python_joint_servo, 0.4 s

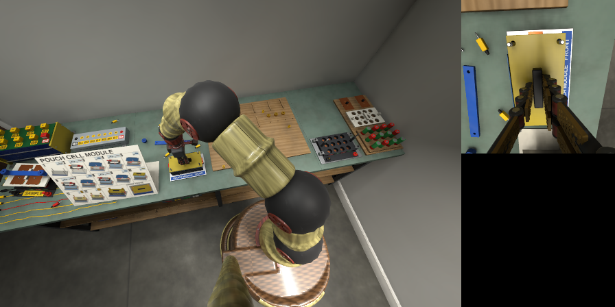R joints -43 22 37 86 2 33 -56, 450 397 89, 0 2 -100, -99 -11 0, 15. Torso joints 272. Camera 39 196 941, 45 -5 -89, -9 -100 1
arm.servo_j([-0.743, 0.385, 0.650, 1.506, 0.035, 0.578, -0.969])
arm.gripper.move(0.015)
torso.move(0.272)

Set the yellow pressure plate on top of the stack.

arm.servo_j([-0.736, 0.379, 0.653, 1.517, 0.010, 0.585, -0.959])
arm.gripper.move(0.009)
